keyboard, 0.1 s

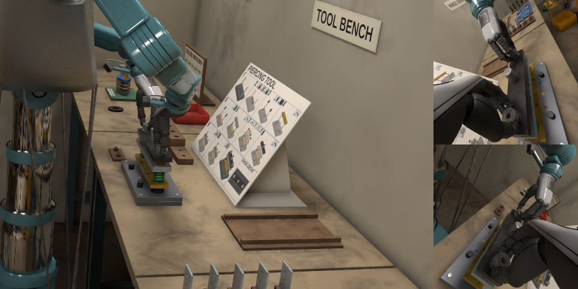R -75 550 1638, 0 100 -1, -24 1 97, 22, tips 15 28 124, 24 64 125, 6 65 125. L -131 548 1821, 0 100 1, -74 -1 67, 22, tips 14 -29 124, 24 -65 125, 6 -67 125. Base. Camera 1520, 4 31 95, 99 -12 0

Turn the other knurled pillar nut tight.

R> a1 e9 x15 L> w1 e10 x15
